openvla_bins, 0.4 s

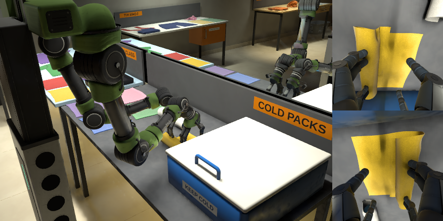R 135 148 1495, 10 88 46, -81 34 -48, 87, tips 0 -52 145, 12 52 146, -12 52 146. L 70 108 1586, 9 89 46, 81 -33 48, 86, tips 0 51 145, 12 -51 146, -12 -52 146. Base. Camera 1644, -4 -91 -42

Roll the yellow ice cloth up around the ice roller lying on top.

139 124 134 128 128 128 169 128 128 128 128 126 128 128 126 128 139 124 135 128 128 128 171 128 128 128 128 128 128 128 128 128 128 128 128
